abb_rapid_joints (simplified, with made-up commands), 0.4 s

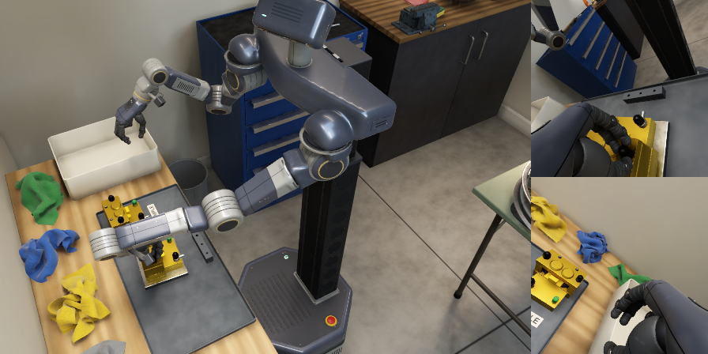R joints 82 44 -57 115 47 -93 3, 430 -367 237, 0 0 -100, 100 0 0, 29, tips 15 25 124, 24 69 125, 6 68 125, -10 40 66, -21 39 59. L joints -14 65 16 23 15 -114 -131, 529 37 122, -2 -4 -100, 82 58 -4, 11, tips 16 -35 124, 26 -62 126, 6 -60 126, -10 -43 56, -22 -42 51. Torso joints 645. Base. Camera 638 915 1272, -34 -62 -71, -88 48 0
T_ROB_R: MoveAbsJ [81.6,44.2,-57.4,115.0,47.5,-92.8,3.2], v10, fine, tool0;
T_ROB_R: g_MoveTo 28.6;
T_ROB_R: Set_thumb [15.0,24.9,124.2];
T_ROB_R: Set_index [24.3,68.8,125.1];
T_ROB_R: Set_middle [6.0,68.2,125.1];
T_ROB_R: Set_ring [-10.2,40.0,66.0];
T_ROB_R: Set_little [-21.3,39.4,59.4];
T_ROB_L: MoveAbsJ [-14.4,65.1,15.9,22.8,15.1,-114.2,-131.2], v10, fine, tool0;
T_ROB_L: g_MoveTo 11.2;
T_ROB_L: Set_thumb [15.5,-34.6,123.8];
T_ROB_L: Set_index [25.9,-61.6,126.2];
T_ROB_L: Set_middle [6.3,-60.1,125.8];
T_ROB_L: Set_ring [-9.7,-43.1,56.1];
T_ROB_L: Set_little [-21.8,-41.8,50.8];
Set_torso [644.6];
Set_base [0.0,0.0,0.0];

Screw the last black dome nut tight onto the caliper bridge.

T_ROB_R: MoveAbsJ [81.8,43.9,-57.6,114.9,47.3,-92.5,2.9], v10, fine, tool0;
T_ROB_R: g_MoveTo 29.0;
T_ROB_R: Set_thumb [15.5,24.1,124.0];
T_ROB_R: Set_index [24.2,69.4,124.6];
T_ROB_R: Set_middle [6.0,68.9,125.1];
T_ROB_R: Set_ring [-10.3,39.9,66.1];
T_ROB_R: Set_little [-20.9,39.4,59.4];
T_ROB_L: MoveAbsJ [-20.1,51.0,28.6,52.7,15.4,-110.6,-102.7], v300, fine, tool0;
T_ROB_L: g_MoveTo 28.7;
T_ROB_L: Set_thumb [15.8,-25.9,123.8];
T_ROB_L: Set_index [24.8,-70.6,125.1];
T_ROB_L: Set_middle [6.3,-70.2,124.9];
T_ROB_L: Set_ring [-9.7,-40.6,59.7];
T_ROB_L: Set_little [-21.8,-40.3,54.4];
Set_torso [646.3];
Set_base [0.1,0.0,0.0];
